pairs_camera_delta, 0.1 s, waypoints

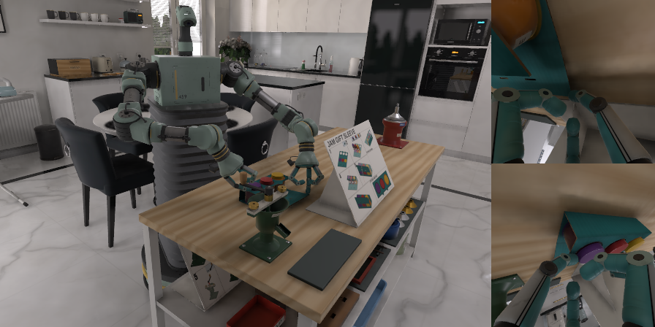R 9 86 1169, 56 74 37, 70 -66 26, 10, tips 0 0 146, 16 10 108, -17 10 108. L 241 103 1265, 1 100 -10, 37 8 92, 9, tips 0 0 146, 16 -10 108, -16 -10 109. Base. Camera 566, 3 -93 -36

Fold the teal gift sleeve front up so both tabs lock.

R: position x=-1 y=+10 z=+5 rotation rx=+0.5 ry=-0.5 rz=-0.2 grip=+14 thumb thumb_x=+0 thumb_y=-22 thumb_z=+9 index index_x=+0 index_y=+0 index_z=+0 middle middle_x=+0 middle_y=+0 middle_z=+0 | L: position x=-6 y=-4 z=-5 rotation rx=+0.1 ry=+0.6 rz=+0.9 grip=+6 thumb thumb_x=+0 thumb_y=-8 thumb_z=-4 index index_x=-1 index_y=+1 index_z=+0 middle middle_x=+1 middle_y=+0 middle_z=+0 | base forward=+0 left=+0 turn_left=+0.0
